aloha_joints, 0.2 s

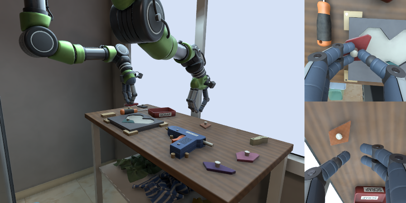R joints -19 17 69 -21 -53 -144, 603 -76 81, -3 1 -100, -99 16 3, 17, tips 0 -17 145, 12 16 146, -12 16 146. L joints 7 -9 102 37 -92 79, 428 203 94, 13 6 -99, -4 -100 -6, 4, tips 0 12 145, 12 -9 147, -12 -9 147. Torso joints 774. Base. Camera -35 -546 261, 62 76 -19, 78 -63 1
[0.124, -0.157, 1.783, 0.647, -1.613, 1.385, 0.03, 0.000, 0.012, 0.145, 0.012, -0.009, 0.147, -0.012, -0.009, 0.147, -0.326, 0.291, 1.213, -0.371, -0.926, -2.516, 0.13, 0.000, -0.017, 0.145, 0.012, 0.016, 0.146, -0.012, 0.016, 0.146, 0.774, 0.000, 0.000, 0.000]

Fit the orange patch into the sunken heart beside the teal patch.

[0.061, -0.135, 1.689, 0.660, -1.415, 1.709, 0.00, 0.000, 0.009, 0.144, 0.012, -0.006, 0.145, -0.012, -0.006, 0.145, -0.269, 0.367, 1.065, -0.384, -0.854, -2.497, 0.13, 0.000, -0.017, 0.145, 0.012, 0.017, 0.146, -0.012, 0.016, 0.146, 0.774, 0.000, 0.000, 0.000]
